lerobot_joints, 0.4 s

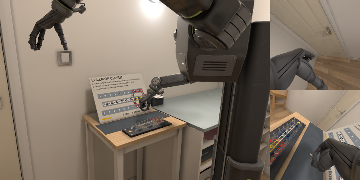R joints -43 36 31 100 82 -53 -57, 259 -452 58, -3 5 -100, 91 42 0, 0, tips 14 36 92, 16 44 93, 6 38 53, -8 36 47, -18 35 43. L joints 123 28 -112 98 83 -67 72, 569 70 461, 0 0 -100, -100 0 0, 81, tips 13 10 103, 18 -89 104, 3 -89 105, -11 -90 102, -24 -88 86. Torso joints 859. Base. Camera 238 682 466, 7 -97 -23, -100 -8 1
{"right_j1.pos": -43.3, "right_j2.pos": 36.3, "right_j3.pos": 30.9, "right_j4.pos": 100.0, "right_j5.pos": 82.0, "right_j6.pos": -53.3, "right_j7.pos": -57.1, "right_grip.pos": 0, "right_thumb_x.pos": 13.9, "right_thumb_y.pos": 36.1, "right_thumb_z.pos": 92.1, "right_index_x.pos": 15.7, "right_index_y.pos": 44.0, "right_index_z.pos": 92.9, "right_middle_x.pos": 5.8, "right_middle_y.pos": 37.6, "right_middle_z.pos": 52.6, "right_ring_x.pos": -8.2, "right_ring_y.pos": 35.7, "right_ring_z.pos": 47.3, "right_little_x.pos": -18.1, "right_little_y.pos": 34.7, "right_little_z.pos": 42.5, "left_j1.pos": 123.4, "left_j2.pos": 27.8, "left_j3.pos": -112.2, "left_j4.pos": 98.2, "left_j5.pos": 83.0, "left_j6.pos": -67.0, "left_j7.pos": 72.4, "left_grip.pos": 100, "left_thumb_x.pos": 12.6, "left_thumb_y.pos": 10.3, "left_thumb_z.pos": 103.3, "left_index_x.pos": 17.7, "left_index_y.pos": -89.0, "left_index_z.pos": 104.3, "left_middle_x.pos": 3.3, "left_middle_y.pos": -89.5, "left_middle_z.pos": 105.3, "left_ring_x.pos": -10.5, "left_ring_y.pos": -90.1, "left_ring_z.pos": 102.1, "left_little_x.pos": -23.6, "left_little_y.pos": -87.9, "left_little_z.pos": 85.7, "t1.pos": 859.3, "forward.pos": 0.0, "left.pos": 0.0, "turn_left.pos": 0.0}

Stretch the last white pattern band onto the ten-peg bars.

{"right_j1.pos": -30.3, "right_j2.pos": 41.2, "right_j3.pos": 16.1, "right_j4.pos": 99.7, "right_j5.pos": 78.4, "right_j6.pos": -56.3, "right_j7.pos": -57.1, "right_grip.pos": 0, "right_thumb_x.pos": 15.1, "right_thumb_y.pos": 44.2, "right_thumb_z.pos": 87.4, "right_index_x.pos": 17.0, "right_index_y.pos": 36.3, "right_index_z.pos": 88.3, "right_middle_x.pos": 5.8, "right_middle_y.pos": 37.6, "right_middle_z.pos": 52.5, "right_ring_x.pos": -8.3, "right_ring_y.pos": 35.9, "right_ring_z.pos": 47.3, "right_little_x.pos": -17.6, "right_little_y.pos": 34.0, "right_little_z.pos": 43.0, "left_j1.pos": 123.5, "left_j2.pos": 27.8, "left_j3.pos": -112.1, "left_j4.pos": 98.3, "left_j5.pos": 83.0, "left_j6.pos": -67.1, "left_j7.pos": 72.5, "left_grip.pos": 100, "left_thumb_x.pos": 12.6, "left_thumb_y.pos": 10.3, "left_thumb_z.pos": 103.3, "left_index_x.pos": 17.7, "left_index_y.pos": -89.0, "left_index_z.pos": 104.3, "left_middle_x.pos": 3.3, "left_middle_y.pos": -89.5, "left_middle_z.pos": 105.3, "left_ring_x.pos": -10.5, "left_ring_y.pos": -90.1, "left_ring_z.pos": 102.1, "left_little_x.pos": -23.6, "left_little_y.pos": -87.9, "left_little_z.pos": 85.7, "t1.pos": 859.3, "forward.pos": 0.0, "left.pos": 0.1, "turn_left.pos": 0.0}
